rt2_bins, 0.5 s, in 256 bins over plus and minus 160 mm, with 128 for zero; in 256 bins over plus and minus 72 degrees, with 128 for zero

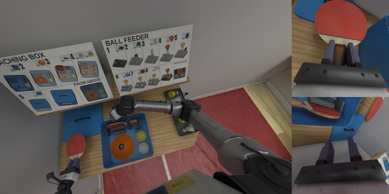R 420 99 1101, 5 54 -84, -42 77 47, 36. L 272 440 958, 85 -20 -48, -8 -97 25, 29. Base. Head -21 67. Camera 215 -21 1743, 37 -14 -92, -35 -94 0

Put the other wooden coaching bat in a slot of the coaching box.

0 122 143 163 152 161 96 158 155 34 187 97 128 129 222 128 128 128 128 128
